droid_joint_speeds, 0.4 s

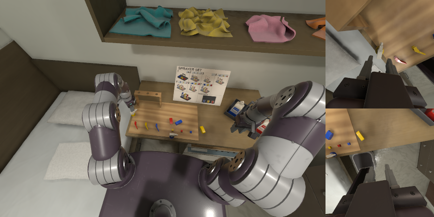R joints 33 -3 51 97 0 35 -33, 329 -359 282, 0 0 -100, 0 -100 0, 31. L joints 15 55 30 63 0 33 -62, 511 313 110, 0 0 -100, -73 -69 0, 40. Torso joints 826. Base. Camera 13 8 909, 55 6 -84, 11 -99 0

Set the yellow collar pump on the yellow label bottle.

[0.00, 0.00, 0.00, 0.00, 0.00, 0.00, 0.00, 0.67, 0.00, 0.14, -0.01, -0.09, 0.00, -0.04, 0.00, 0.58, 0.000, 0.000, 0.000, 0.000]
